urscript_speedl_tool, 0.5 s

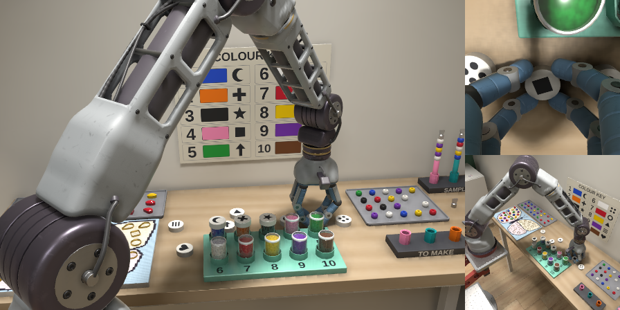R 170 522 862, 1 100 0, -100 1 -7, 16, tips 19 -16 146, 18 16 146, -18 13 146, -18 -13 147. Camera 537, -1 39 92, 100 3 0

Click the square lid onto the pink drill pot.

speedl(in_tool([0.032, 0.028, -0.108, 0.00, 0.00, 0.00]), a=5)
rq_move(255)
set_thumb([0.000, 0.011, -0.003])
set_index([0.000, -0.012, -0.006])
set_middle([0.000, -0.011, -0.006])
set_ring([0.000, 0.011, -0.006])
